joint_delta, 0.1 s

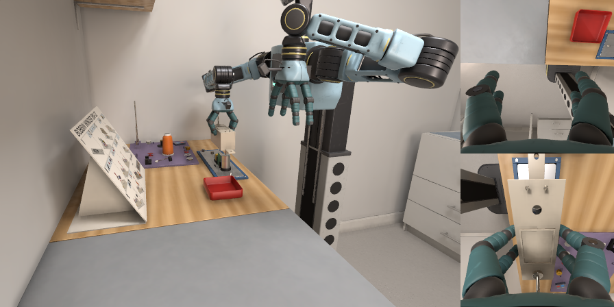R joints 68 38 -78 129 -105 99 -92, 329 -83 160, 0 0 -100, 100 -1 0, 52, tips 19 -34 130, 19 34 131, -19 34 131, -19 -34 131. L joints 97 103 -75 138 -75 106 -54, 286 361 292, 0 0 -100, 0 -100 0, 112, tips 19 66 131, 19 -66 131, -19 -66 131, -19 66 131. Torso joints 752. Base. Camera 658 1001 406, -30 -91 -29, -95 31 2

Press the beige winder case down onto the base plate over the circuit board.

R496501494502489497506485t500518496i500472493m500473492r500526493 B500500500
